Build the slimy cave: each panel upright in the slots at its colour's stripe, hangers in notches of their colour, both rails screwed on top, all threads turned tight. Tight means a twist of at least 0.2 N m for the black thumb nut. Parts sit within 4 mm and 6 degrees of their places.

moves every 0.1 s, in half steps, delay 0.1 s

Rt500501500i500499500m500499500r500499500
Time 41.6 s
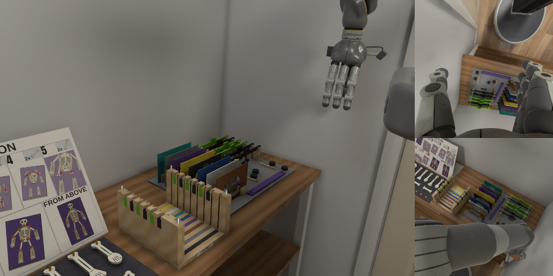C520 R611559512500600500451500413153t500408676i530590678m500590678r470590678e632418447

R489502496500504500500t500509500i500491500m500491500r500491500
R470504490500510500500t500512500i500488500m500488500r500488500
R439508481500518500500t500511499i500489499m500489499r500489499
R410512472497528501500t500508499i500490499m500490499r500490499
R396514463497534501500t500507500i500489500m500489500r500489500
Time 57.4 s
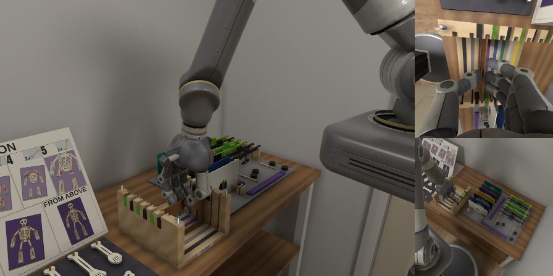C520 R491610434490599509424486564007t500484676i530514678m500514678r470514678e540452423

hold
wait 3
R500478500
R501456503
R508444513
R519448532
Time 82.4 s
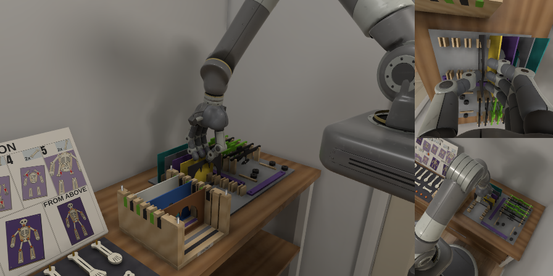C520 R503609498491599508424488564008t500483675i530515678m500514678r470515678e562459470

R500520500
R500512500
hold
hold
Rt500503500i500496500m500497500r500496500
Rm500496500r500495500
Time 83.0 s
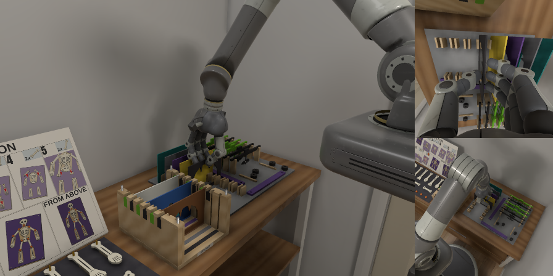C520 R503611498491599508424488564008t500483675i530515678m500514678r470515678e561461471

R500502500t500504500i500495500m500496500
Rt500504500i500495500m500496500r500495500
Ri500495500m500496500r500496500
Rt500501500i500499500m500499500r500499500
Rt500506497i500497498m500498498r500497498
Rt500512494i500495497m500495497r500495497
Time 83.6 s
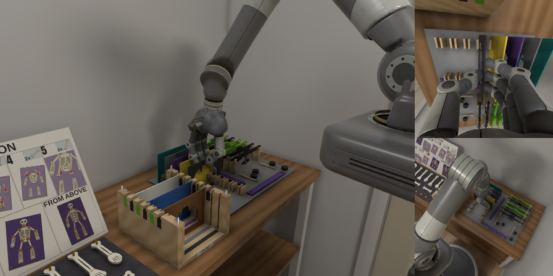C520 R503612498491599508424488564000t500486676i530510678m500510678r470510678e561461471

Rt500513494i500494497r500493497
Rt500513494i500493497m500494498r500493497
Rt500512495
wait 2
R500476500
R500452500
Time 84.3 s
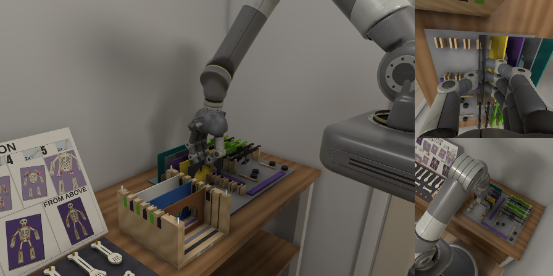C520 R503610498491599508424488564000t500488675i530509678m500509677r470509678e561460470

R502426501
R502408501
R500400500
R499400497
R498408493
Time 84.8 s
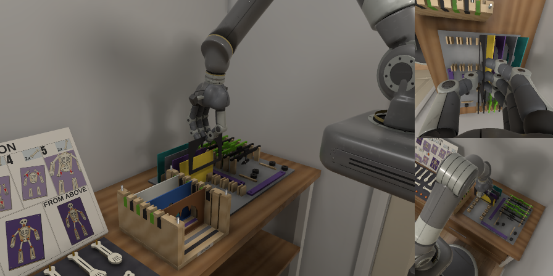C520 R504586498490599509424487564000t500488675i530509678m500509677r470509678e573447462

R498422482
R496450454
R493476426e510478463
R493494407
R493500401498500499500
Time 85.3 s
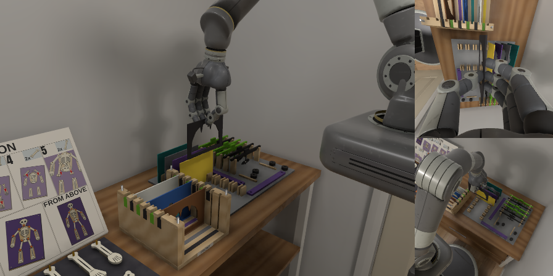C520 R502574483491599509424487564000t500488675i530509678m500509677r470509678e578439450

R492500398
R492500398
R492500398499502497500
R492500398
R492500398
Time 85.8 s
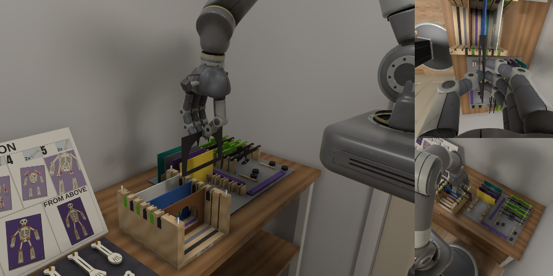C520 R500574455492599508425488565000t500488675i530509678m500509677r470509678e576435439

R494500399
R493500401
R493502407
R495514429
R497526453498502499500
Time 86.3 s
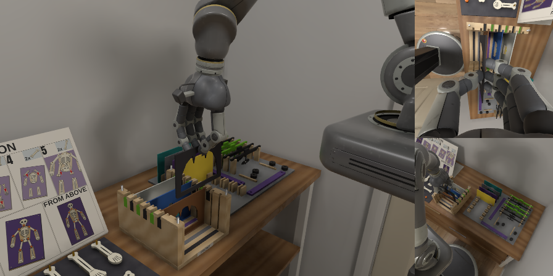C520 R499575429492599508425488565000t500488675i530509678m500509677r470509678e572435430

R499532478
R500528494
R500516500
hold
R500500500
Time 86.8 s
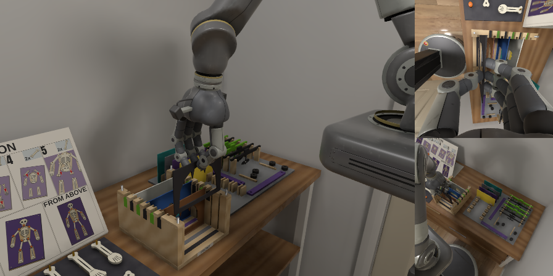C520 R499581427492599507425489566000t500488675i530509678m500509677r470509678e567437431

R500500500
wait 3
R506502496503500503500
R511506491504498506500
R511510491504498506500
R505512497
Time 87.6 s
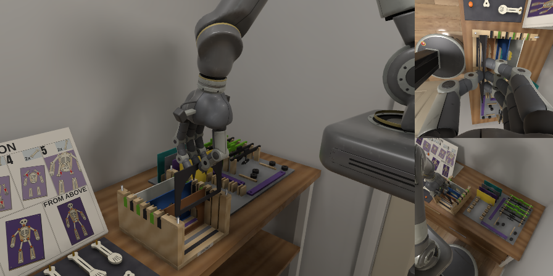C520 R500582425489599510425485565000t500488675i530509678m500509677r470509678e568436429

R500514500
R499512502
R502506501
hold
R500500500
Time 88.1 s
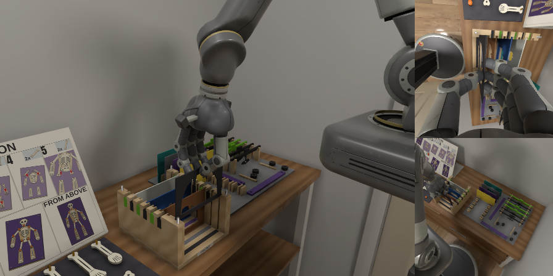C520 R500585425489599510425485565000t500488675i530509678m500509677r470509678e566437429

hold
R500504500
R500520500
R500540500
R500566500
R500582500
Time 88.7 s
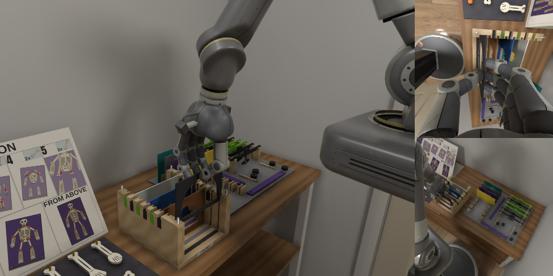C520 R500591425489599510425485565000t500488675i530509678m500509677r470509678e558441429

R500580500
R500568500
R502548501e458528486
R502530501e473518491
R502514501e487508494
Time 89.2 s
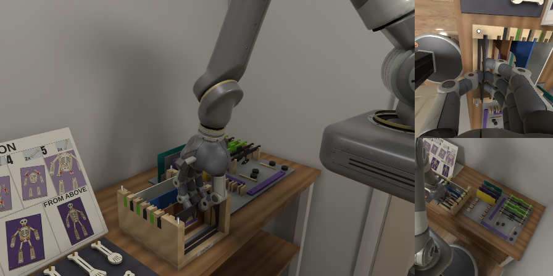C520 R500609425489599510425485565000t500488675i530509678m500509677r470509678e544450426

Re497502495
hold
hold
Rt500509496i500495498m500496499r500495498
Rt500503499i500498500m500499500r500498500
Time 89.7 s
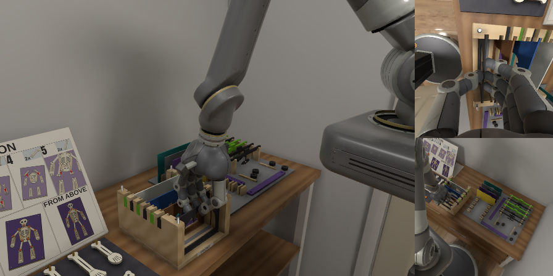C520 R500610425489599510425485565000t500487675i530510678m500510678r470510678e544450425

Rt500499500i500501500m500501500r500501500
Rt500498500i500502500m500502500r500502500
Rt500497500i500503500m500503500r500503500
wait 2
Ri500502500m500502500r500502500
Rt500499500i500502500r500502500
Rm500502500r500502500
hold
R500498500i500501500
hold
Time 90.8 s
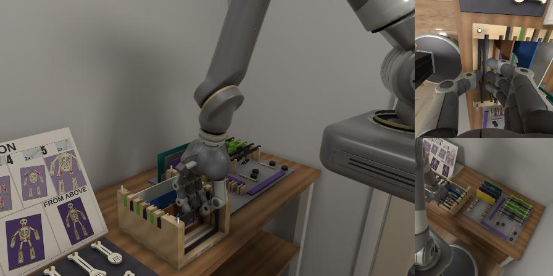C520 R500610425489599510425485565008t500484675i530514678m500515678r470514678e544450425

hold
hold
hold
R500476500
R501452504
R501444523
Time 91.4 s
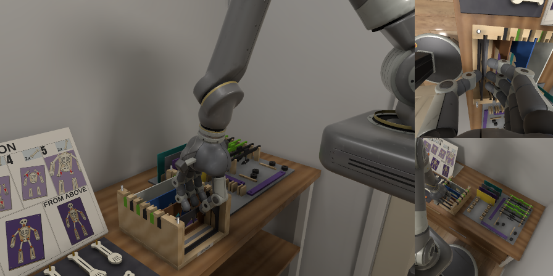C520 R500605426488599510425485565008t500483675i530515678m500515678r470515678e549447428

R499450546
R495470577
R496490604499500497500
R497500615
R496500617498498499500
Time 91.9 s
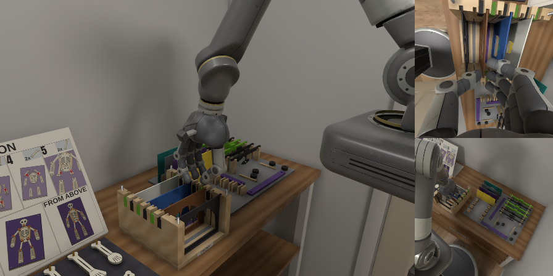C520 R499598451490599509425486565008t500483675i530515678m500515678r470515678e558445443

R496500617
R496500617
R496500617500500500500
R496500617
R497500615500498500500
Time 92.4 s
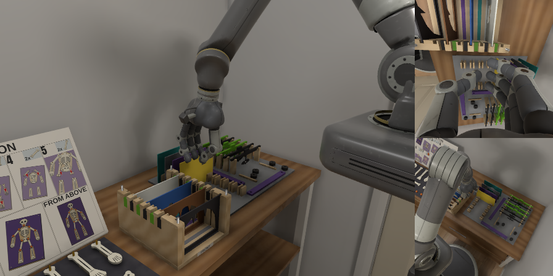C520 R498598483490599508424487564008t500483675i530515678m500515678r470515678e565451461

R498500613e524536565
R496508598500500500500
R500518576500500500500
R499526542
R499530515
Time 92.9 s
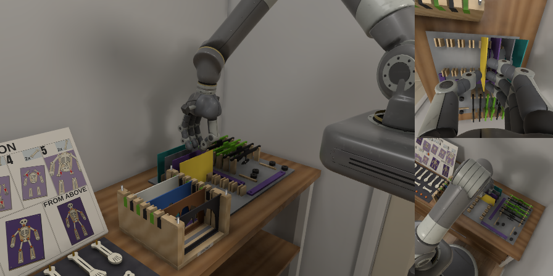C520 R498601503490599507424488564008t500483675i530515678m500515678r470515678e568460475

R499520502
hold
hold
hold
hold
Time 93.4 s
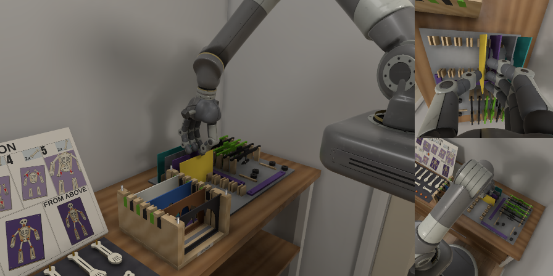C520 R498604503490599508424487564008t500483675i530515678m500515678r470515678e567462476

R496508501501500498500
R493516502
R493522502
R497524501
R502524501
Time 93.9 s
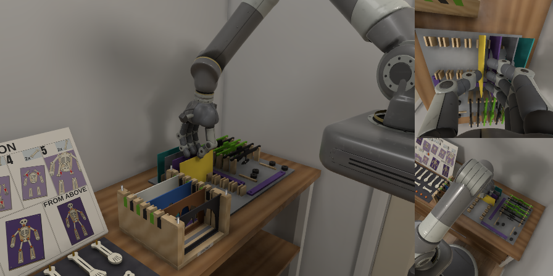C520 R496608504491599508424488564008t500483675i530515678m500515678r470515678e564465477

R500520500
hold
hold
hold
hold
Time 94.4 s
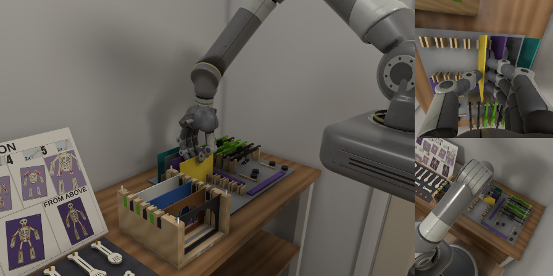C520 R496611504491599508424488564008t500483675i530515678m500515678r470515678e562466477

R500502500t500503501i500495500m500496500r500495500
Rt500504501i500494500m500495500
Rr500495500
Rt500505500i500495500m500495500r500495500
Rt500503499i500498499m500499500r500498499
Rt500508496i500496498m500497498r500496498
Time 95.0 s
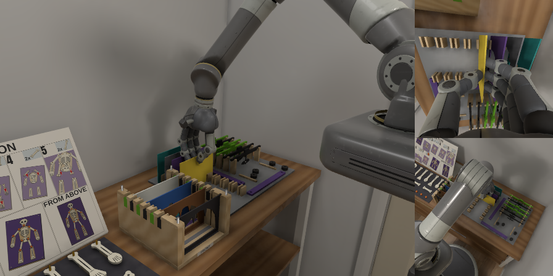C520 R496611504491599508424488564000t500488676i530509678m500510677r470509678e562466477

Rt500513493i500493496m500495497r500494496
Rt500515493m500494497r500493497
Ri500492497m500493498r500493497
R500496500
R500478500
R500452500
R500424500
R500406500
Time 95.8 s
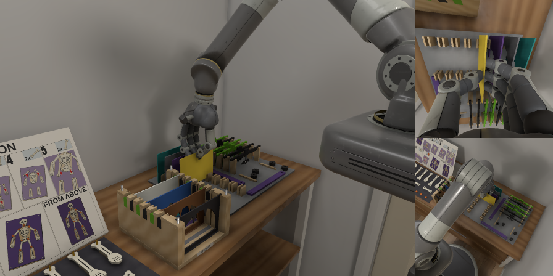C520 R496604504491599508424488564000t500488676i530509678m500509678r470509678e566461475

R500398500
R500400500
R494410492e532464473
R487426481
R470454458
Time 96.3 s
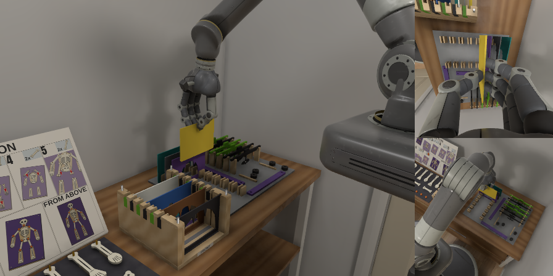C520 R496578502490599508424487563000t500488676i530509678m500509678r470509678e576449466

R453480433499502497500
R443496419
R440500414
R440500414
R442500415
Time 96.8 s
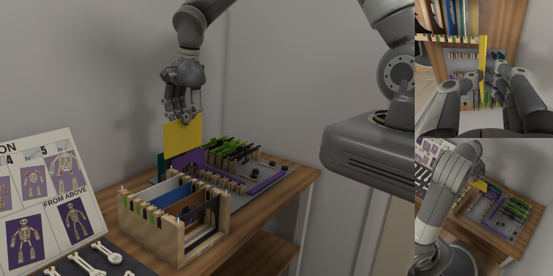C520 R481574481492599508424488564000t500488676i530509678m500509678r470509678e565448458

R442500415498502499500e460510480
R442500415e460514482
R448502423
R455506434
R472514459
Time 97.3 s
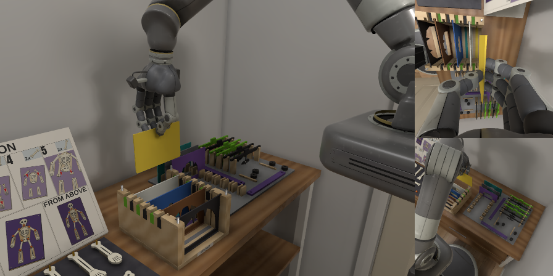C520 R466574459492599508425489565000t500488676i530509678m500509678r470509678e554452452

R487522481
R497516497
hold
R502500501
hold
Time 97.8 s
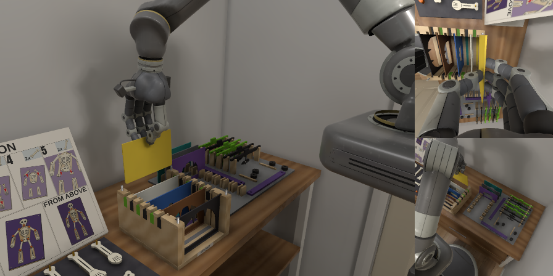C520 R464578457492599507425489565000t500488676i530509678m500509678r470509678e552454452

hold
hold
hold
R505506497501502503500
R508514494503502505500
R509516492503500505500
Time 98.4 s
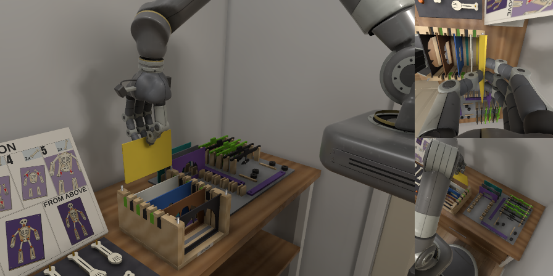C520 R465579456491599508425488566000t500488676i530509678m500509678r470509678e552453451

R508516494503500505500
R505516497
R503514499502500501500
R500512500
R500510500
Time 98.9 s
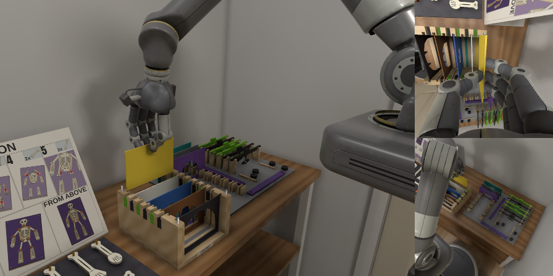C520 R466583455488599510426485565000t500488676i530509678m500509678r470509678e551453451

R500506500
hold
hold
R500516500
R500538500
